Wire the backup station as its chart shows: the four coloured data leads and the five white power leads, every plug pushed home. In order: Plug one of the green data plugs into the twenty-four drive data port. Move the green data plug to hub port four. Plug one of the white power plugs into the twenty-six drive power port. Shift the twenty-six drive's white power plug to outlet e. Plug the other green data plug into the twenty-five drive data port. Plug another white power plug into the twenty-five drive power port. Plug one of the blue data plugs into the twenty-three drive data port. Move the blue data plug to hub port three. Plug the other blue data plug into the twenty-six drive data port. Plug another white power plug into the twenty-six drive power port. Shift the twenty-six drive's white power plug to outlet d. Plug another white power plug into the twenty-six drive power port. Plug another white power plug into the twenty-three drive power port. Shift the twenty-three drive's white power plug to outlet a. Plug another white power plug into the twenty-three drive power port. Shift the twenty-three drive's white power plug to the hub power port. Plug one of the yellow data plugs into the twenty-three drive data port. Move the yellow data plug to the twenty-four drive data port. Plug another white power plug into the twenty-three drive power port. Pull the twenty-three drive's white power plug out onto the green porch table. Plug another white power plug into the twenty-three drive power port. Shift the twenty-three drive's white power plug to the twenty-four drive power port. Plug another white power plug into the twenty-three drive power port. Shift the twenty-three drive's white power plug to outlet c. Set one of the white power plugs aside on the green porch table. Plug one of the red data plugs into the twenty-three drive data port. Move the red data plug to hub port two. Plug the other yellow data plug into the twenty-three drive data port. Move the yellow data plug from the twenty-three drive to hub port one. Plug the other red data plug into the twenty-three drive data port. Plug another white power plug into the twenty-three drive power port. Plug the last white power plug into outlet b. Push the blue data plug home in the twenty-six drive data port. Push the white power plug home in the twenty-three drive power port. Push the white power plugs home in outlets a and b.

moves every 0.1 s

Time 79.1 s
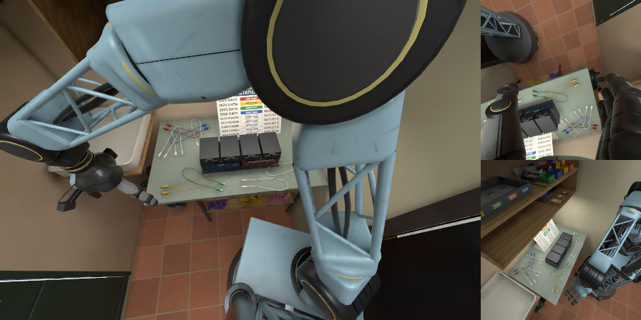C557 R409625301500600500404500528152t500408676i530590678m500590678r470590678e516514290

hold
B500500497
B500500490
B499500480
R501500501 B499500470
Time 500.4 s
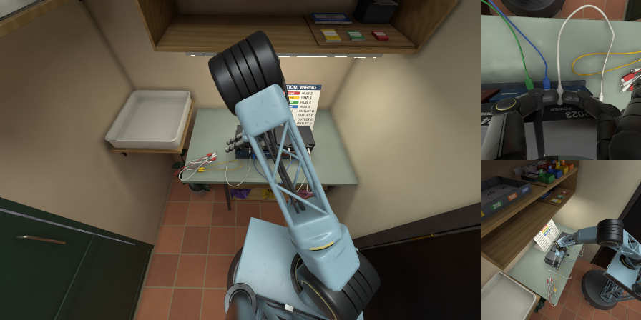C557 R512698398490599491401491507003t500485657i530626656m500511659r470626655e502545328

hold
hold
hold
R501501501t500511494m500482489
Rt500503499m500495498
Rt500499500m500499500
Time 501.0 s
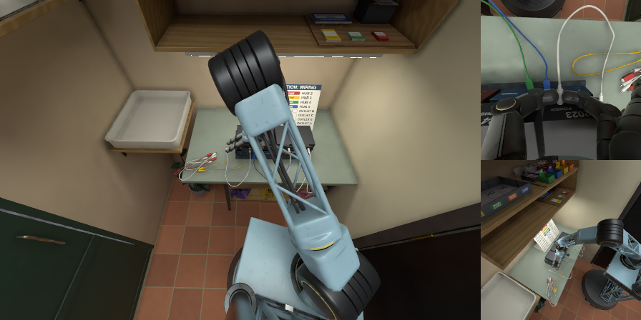C557 R512698398490599491401491507004t500484657i530626656m500512659r470626655e502545328

Rm500501500
Rt500499500
Rt500499500m500501500
R500500500t500496500m500503500
Rt500491501m500509500
Ri500499501m500511500r500499501
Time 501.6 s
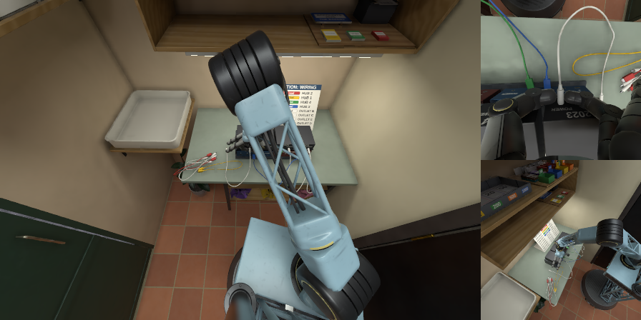C557 R512698398490599491401491507016t500479657i530626656m500517659r470626655e502545328

Rt500495501m500510501
Rt500499500m500507501
hold
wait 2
Rm500500501
R500497500m500499500
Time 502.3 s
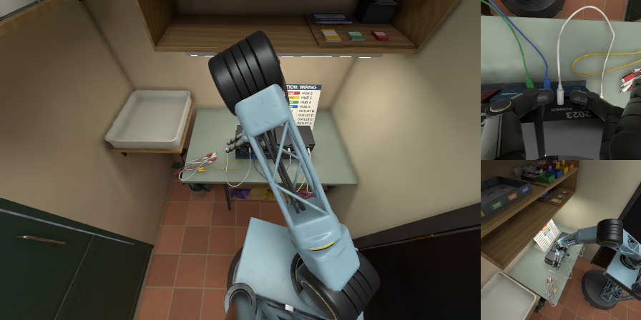C557 R512698398490599491401491507026t500476657i530625657m500526660r470625656e502545328

R500493499m500498500
R501488498m500498500
R502483497m500497500
R503477496
R503475496e505485487
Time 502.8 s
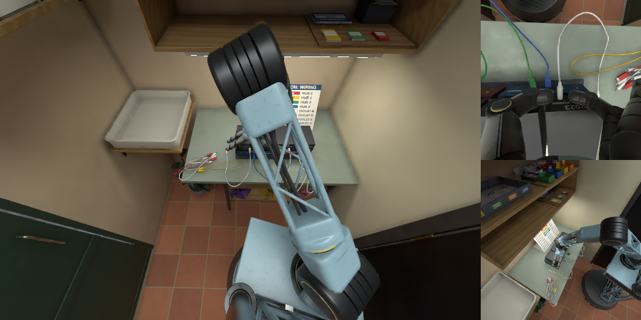C557 R512691397490599491401491507023t500476658i530625657m500523660r470625656e503541324

R502484497e504490492
R501495499e502497498
Re500501500
hold
Rt500499502m500501501
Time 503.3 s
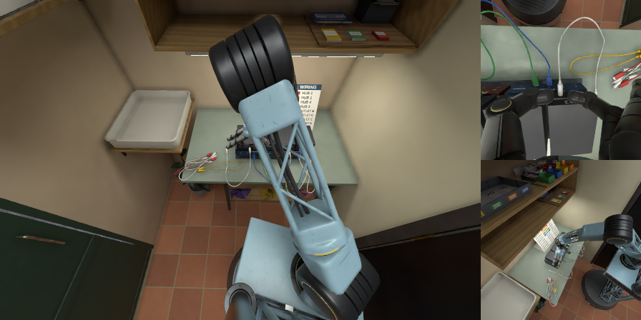C557 R513686396490599490401491507023t500476658i530625657m500522660r470625656e504538322

Rt500489511m500511510
Rt500466521m500534519
Rt500446519m500554518
Rt500443509m500551509
Rt500462500
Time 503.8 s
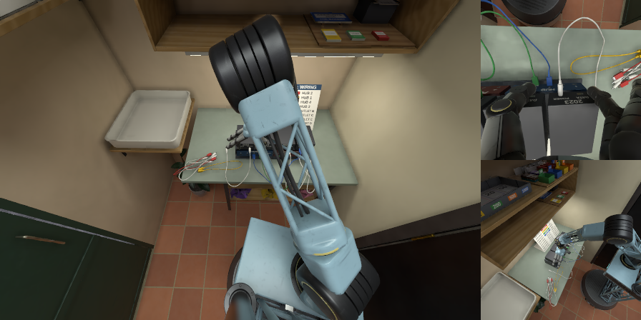C557 R513686396490599490401491507120t500429680i530625657m500572681r470625656e504538322

Rt500478496m500519497
hold
Rt500496498
Rt500496496m500501498
Rt500498498m500487504
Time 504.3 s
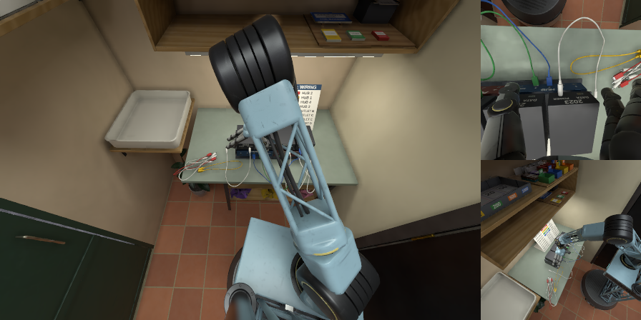C557 R513686396490599490401491507152t500408676i530625657m500590678r470625656e504538322

Rt500524508m500480506
Rt500529509m500480505
Rt500527508m500480504
Rt500517504m500480503
Rt500512502m500480502
